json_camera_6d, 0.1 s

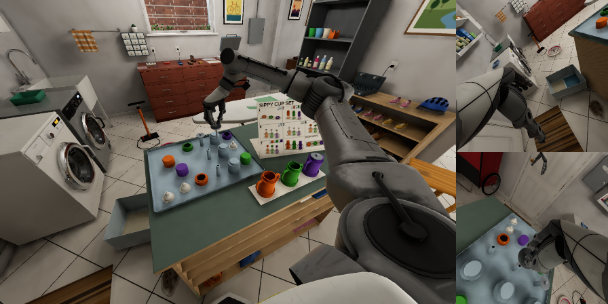R -55 -130 677, 0 76 65, -87 32 -37, 4, tips 16 38 134, 26 58 136, 7 58 135, -11 45 62. L -635 245 216, 0 76 64, 46 57 -68, 104, tips 9 10 133, 25 -112 135, 6 -113 135, -11 -113 131. Base. Head -27 40. Camera 579, 0 -76 -65
{"right": {"position": [-0.055, -0.130, 0.677], "rotation": [0.492, 0.569, -0.659, -0.871, 0.323, -0.371], "gripper": 0.004, "thumb": [0.016, 0.038, 0.134], "index": [0.026, 0.058, 0.136], "middle": [0.007, 0.058, 0.135], "ring": [-0.011, 0.045, 0.062]}, "left": {"position": [-0.635, 0.245, 0.216], "rotation": [0.890, -0.292, 0.349, 0.455, 0.574, -0.681], "gripper": 0.104, "thumb": [0.009, 0.010, 0.133], "index": [0.025, -0.112, 0.135], "middle": [0.006, -0.113, 0.135], "ring": [-0.011, -0.113, 0.131]}, "base": [0.000, 0.000, 0.000], "head": [-0.472, 0.699]}

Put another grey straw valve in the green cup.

{"right": {"position": [-0.002, -0.118, 0.659], "rotation": [0.492, 0.563, -0.664, -0.870, 0.320, -0.374], "gripper": 0.000, "thumb": [0.017, 0.055, 0.128], "index": [0.023, 0.049, 0.132], "middle": [0.006, 0.050, 0.131], "ring": [-0.011, 0.045, 0.061]}, "left": {"position": [-0.634, 0.245, 0.216], "rotation": [0.890, -0.292, 0.350, 0.455, 0.574, -0.680], "gripper": 0.104, "thumb": [0.009, 0.010, 0.133], "index": [0.025, -0.112, 0.135], "middle": [0.006, -0.113, 0.135], "ring": [-0.011, -0.113, 0.131]}, "base": [0.000, 0.000, 0.000], "head": [-0.471, 0.699]}
